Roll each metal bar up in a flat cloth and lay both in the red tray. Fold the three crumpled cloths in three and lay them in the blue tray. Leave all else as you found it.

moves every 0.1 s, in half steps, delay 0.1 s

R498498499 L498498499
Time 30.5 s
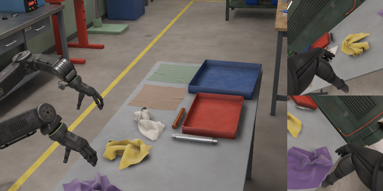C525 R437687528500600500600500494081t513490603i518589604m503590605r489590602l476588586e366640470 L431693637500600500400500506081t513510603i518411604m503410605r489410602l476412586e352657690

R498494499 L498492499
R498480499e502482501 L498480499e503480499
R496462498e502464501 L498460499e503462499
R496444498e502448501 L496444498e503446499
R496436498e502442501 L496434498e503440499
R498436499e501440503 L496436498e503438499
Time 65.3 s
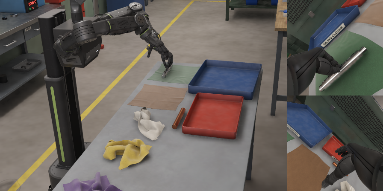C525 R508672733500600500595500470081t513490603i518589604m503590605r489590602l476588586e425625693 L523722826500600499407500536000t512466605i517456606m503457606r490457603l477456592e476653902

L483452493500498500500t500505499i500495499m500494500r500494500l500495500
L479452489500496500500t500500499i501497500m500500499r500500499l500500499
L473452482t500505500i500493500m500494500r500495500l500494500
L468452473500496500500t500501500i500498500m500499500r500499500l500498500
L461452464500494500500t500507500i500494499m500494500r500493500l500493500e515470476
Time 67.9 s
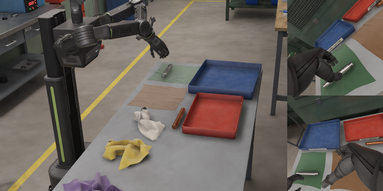C525 R513666755510552585570557457081t513490603i518589604m503590605r489590602l476588586e426630691 L509701813500600500405500531030t512482604i518439605m503440605r490439602l477437592e479642895

R600388441691610563500e500536485
R608402387699614569500e501542483
R607428337706616572500e498540484
R596470298712614574500e498542484
R577516272715612573500
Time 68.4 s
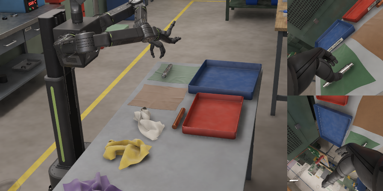C525 R536642742575460553523591535081t513490603i518589604m503590605r489590602l476588586e426637688 L509701813500600500405500531030t512482604i518439605m503440605r490439602l477437592e479642895

R550562264712612568500
R519600275706610563500
R490628302698608557500
R465646334685604550500
R447650370670600545500e500532491
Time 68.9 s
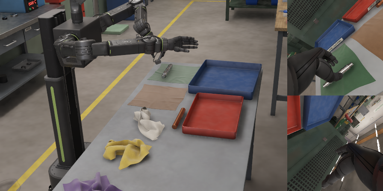C525 R547655694583514446555498584081t513490603i518589604m503590605r489590602l476588586e425644685 L509701813500600500405500531030t512482604i518439605m503440605r490439602l477437592e479642895

R438644406653596540500e496524494
R434628436635588536500
R436608461615578532500
R443586480595566528500
R454566491573552523500e498512499
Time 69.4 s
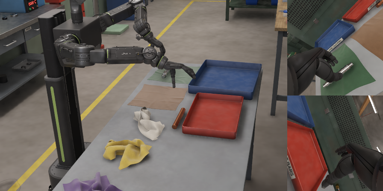C525 R535686674533588466594467505081t513490603i518589604m503590605r489590602l476588586e423650683 L509701813500600500405500531030t512482604i518439605m503440605r490439602l477437592e479642895

R466544498552538516500e502504501
R476526500530522511500
hold
R493502501506504502500
R497500501
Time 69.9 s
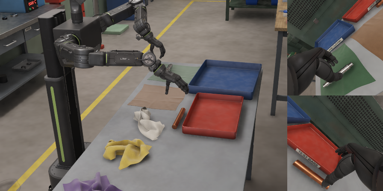C525 R527696674517598494594482471081t513490603i518589604m503590605r489590602l476588586e423651683 L508701813500600500405500531030t512482604i518439605m503440605r490439602l477437592e479642895

hold
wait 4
R497496503
hold
hold
hold
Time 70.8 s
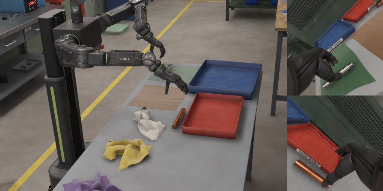C525 R527696674517598495594483470081t513490603i518589604m503590605r489590602l476588586e423651683 L509701813500600500405500531030t512482604i518439605m503440605r490439602l477437592e479642895

R497514501t500501500i500499500m500499500r500499500l500499500
R500532500t500505501i500495501m500495500r500495500l500497502
R502546501t500504501i500495501
R504550500t500508501i500493501m500493500r500493500l500496502 L497500501
R504550500t500507500i500494500m500490500r500490500l501492504
R503550499t500508500i500493500m500488500r500493500l501492504
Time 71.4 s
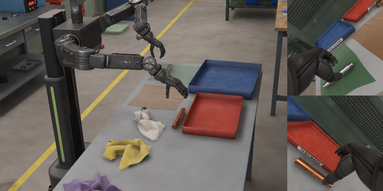C525 R528702674516599495594483470077t513494604i518583605m503585605r490585602l476585588e424654683 L509701813500600500405500531030t512482604i518439605m503440605r490439602l477437592e479642895

R503548499498500499500t500510500i500490500m500489500r500491500l500493503
R502548501t500510501i500495501m500498500l500495502
R504550502t500502500i500499500m500499500r500498500l500496501
R502548501t500504500i500497500m500495500r500496500l500494500
R500534500i500492499m500495500r500495500
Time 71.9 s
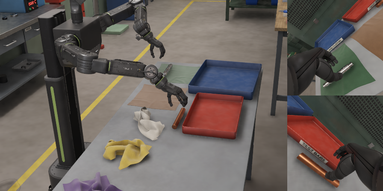C525 R529713673517598495594482470054t513508605i518574606m503574605r490573602l477575592e426658684 L508701813500600500405500531030t512482604i518439605m503440605r490439602l477437592e479642895

R500516500i500496500m500495500l500496500
Rt500504500i500496500m500496500r500495500l500498500
Rt500501500i500499500m500499500l500498500
Rt501517498i500490499m500496499
Rt500501500i500498500m500499500
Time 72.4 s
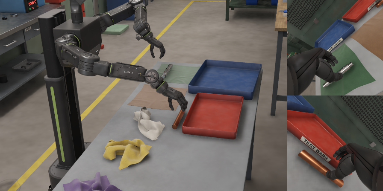C525 R529717673517598494594482470044t513511605i518568606m503567605r490567602l477568592e427661684 L508701813500600500405500531030t512482604i518439605m503440605r490439602l477437592e479642895

R497508503501500503500t500506500i500496500m500497500r500499500
R498526506500500504500t499495500i500503500m500500501e516504509
R498538506501500507500i500501500r500499500l500499500
R499542506503500508500
R498540504503500508500t500499500
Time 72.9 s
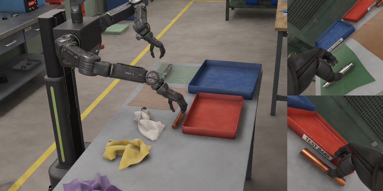C525 R529720674515599495594485470037t513515604i518564605m503565606r490566602l477568592e428661685 L508701813500600500405500531030t512482604i518439605m503440605r490439602l477437592e479642895

R498534504503500508500
R499528502501500507500
R499524502501500507500
R499520502501500507500
R499516502503500508500m500501499
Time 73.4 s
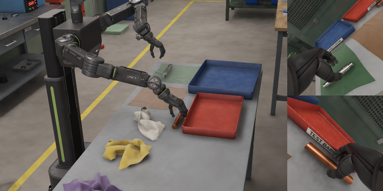C525 R529728674509600497595490470037t513514604i518564605m504564606r490565602l477567592e431664687 L508701813500600500405500531030t512482604i518439605m503440605r490439602l477437592e479642895

R500512500
R500506500502500505500m500502500
hold
R499500502m500503500
Rm500502500
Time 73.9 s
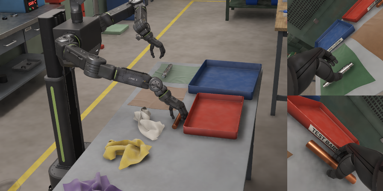C525 R529730674505600498595494470037t513514604i518564605m503564605r490565602l477567592e433666689 L508701813500600500405500531030t512482604i518439605m503440605r490439602l477437592e479642895

hold
Rm500502500
Rt500503500i500497500m500499500r500497500l500497500
Rt500505500i500495500m500496500r500495500l500494500
Ri500495500r500495500
Rt500504500i500495500m500496500r500495500l500495500
Rt500504500i500495500m500496500r500495500l500495500
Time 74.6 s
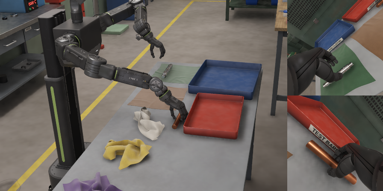C525 R529730674505600498595495470029t513518604i518560605m503561605r490561602l477561592e433666689 L508701813500600500405500531030t512482604i518439605m503440605r490439602l477437592e479642895

Ri500495500m500496500r500495500l500495500
Rt500504500i500499500m500496500r500495500l500495500
Rt500504500m500495500r500499500l500495500
Rt500504500m500501500l500495500
Rt500506499i500495499m500498500r500498499l500498500
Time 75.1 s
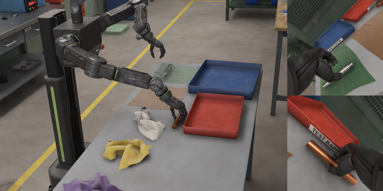C525 R530730674505600498595495470022t513523605i518557606m503556606r490557603l476554592e433666689 L508701813500600500405500530030t512482604i518439605m503440605r490439602l477437592e479642895

Rt502522492i500486496m500494497r500495498
Rt504535482i499478491m500488495r500493498
Rt505538478i499476490m501487494
Rt505538478i499476490m501487495l500498500
Rr501493498
Rt505537479l501497500
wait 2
R497484501
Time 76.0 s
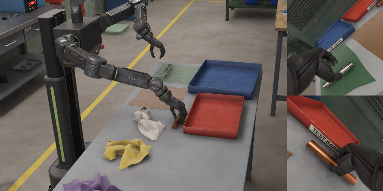C525 R529730674505600498595495470017t513526604i517556605m504556605r489556602l477552592e433666689 L508701813500600500405500531030t512482604i518439605m503440605r490439602l477437592e479642895

R496470500
R497456503
R496450505500500500500
R495446507
R493450506499500502500
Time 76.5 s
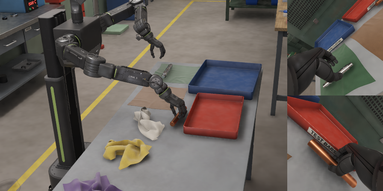C525 R529726674505600498595495470017t515526604i517556605m504555605r490554602l477550592e432664688 L509701812500600500405500531030t512482604i518439605m503440605r490439602l477437592e479642895

R491458507
R491464507501500503500
R490470518
R490470528e496480498
R487474549501500503500e496476498
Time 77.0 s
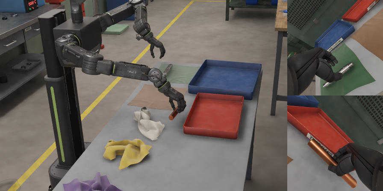C525 R528719675503600499595497470017t515526604i517556605m504555605r490554602l477550592e430660687 L508701812500600500405500531030t512482604i518439605m503440605r490439602l477437592e479642895

R484476567e494476498
R481476585e494474498
R478478597501500503500t501537479i500475490
R476480605
R475484607501500503500
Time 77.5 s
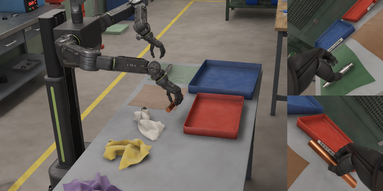C525 R525715688502600499595498470017t515526604i517556605m504555605r490554602l477550592e428655686 L508701812500600500405500531030t512482604i518439605m503440605r490439602l477437592e479642895

R474486604501500503500
R471488598
R467492592e511486509
R463496586
R457500584
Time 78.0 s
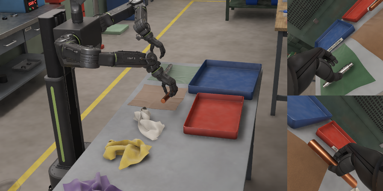C525 R520713709501600499595499469017t514526604i516556606m504555605r490554602l477550592e429652686 L509701813500600500405500531030t512482604i518439605m503440605r490439602l477437592e479642895

R453502582
R449508583
R447510582 L497498501
R448512580
R448512575t500537479i500475489e519504512
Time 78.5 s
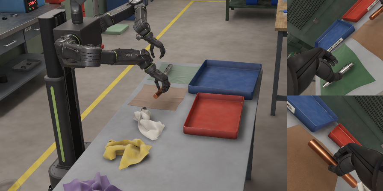C525 R511715725501600499595499469017t514526604i516556606m504555605r490554602l477550592e430652687 L508701813500600500405500531030t512482604i518439605m503440605r490439602l477437592e479642895

R450514570e519502512
R453514563e519504512
R460516552t501538478i497477490e517508512
R467514540e515510511
R474514530i495480491e513510510
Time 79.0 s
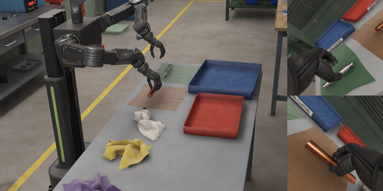C525 R501719739501600499595499470018t512524604i522554605m504555605r490556602l477551592e433653689 L508701813500600500405500531030t512482604i518439605m503440605r490439602l477437592e479642895

R477514523i492482493l501498499e511510509
R481516518e511510509
R483518514t507539478i498479491
R486516513
R487514510
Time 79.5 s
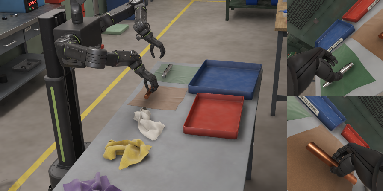C525 R497723744500600499595500470018t509524604i519554605m504555605r489556602l478551591e435656691 L509701813500600500405500531030t512482604i518439605m503440605r490439602l477437592e479642895

R490510509t508539478l500499500
R493508506
R494502504
Rt509539478
hold
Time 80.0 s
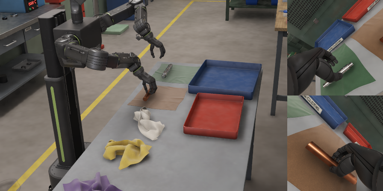C525 R496727746500600500595500470018t510524604i520554605m504555605r490556602l478550591e436658691 L509701813500600500405500531030t512482604i518439605m503440605r490439602l477437592e479642895

hold
hold
R499496502
R498500504i497477490r500495499
R499502506
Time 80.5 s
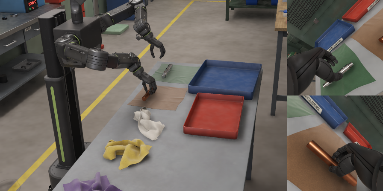C525 R496727746500600500595500470018t512524604i520555605m504555605r490555602l478550591e436658691 L509701813500600500405500531030t512482604i518439605m503440605r490439602l477437592e479642895

R499502506
R499502506
R500502504
R498502504i504474489
R498500504
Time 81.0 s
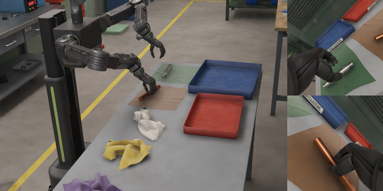C525 R496728747500600500595500470017t516526604i513556605m503554605r490551601l478550591e437659692 L509701813500600500405500531030t512482604i518439605m503440605r490439602l477437592e479642895

R498498504
hold
Rt501538478
hold
hold
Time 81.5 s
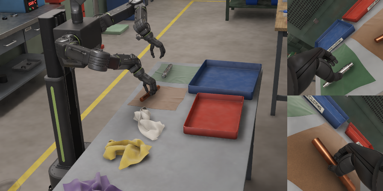C525 R496729747500600500595500470017t516525604i516556606m504554605r489551602l478550591e438659692 L509701813500600500405500531030t512482604i518439605m503440605r490439602l477437592e479642895

R497500501t500521492i501486496m500494498r500499500
Rt501500500i499500500m500499500r500499500
Rt501499500i500501500m500501500r500501500l500501500
Rt501499500i500502500m500502500l500502500
Rt500499499m500502499r500503500l500503500
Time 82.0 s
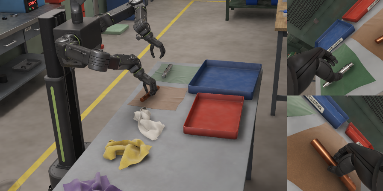C525 R496729748500600500595499470021t515523604i515557606m504555605r489552602l478550591e438660693 L508701813500600500405500531030t512482604i518439605m503440605r490439602l477437592e479642895

R498498499i500503500m500503500r500503500l500504500
Rt499491500i500507500m500508500r500510500l499512500
Rt498491500i501507499m500508500r500510500l499514500
Ri501504499m500506500
Rt498497500r500504500
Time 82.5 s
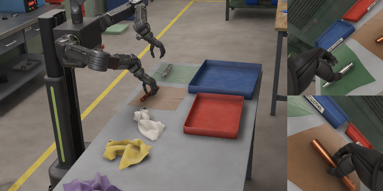C525 R496729748500600500595500470034t515516604i516564606m504562605r489561602l477561592e438660692 L508701813500600500405500531030t512482604i518439605m503440605r490439602l477437592e479642895

Ri501500500
hold
Rt500501500
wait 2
R498484499 L497498497
R498468499 L496498494
R498458499e496470498 L494498489
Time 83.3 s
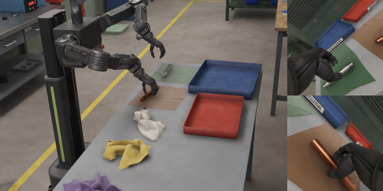C525 R496729748500600500595500470038t513514604i517565605m504565605r489565602l477567591e438659692 L508701813500600500405500531030t512482604i518439605m503440605r490439602l477437592e479642895

R497458501e499460502 L492500483
R497466501e502458505 L488504473
R496474498r500499500l500499500e500464504 L482510462
R489486491t500507500i500496500m500498500 L476520446e533490438
R480492480t500502500i500498500r500498500l500498500 L468530432e538486416
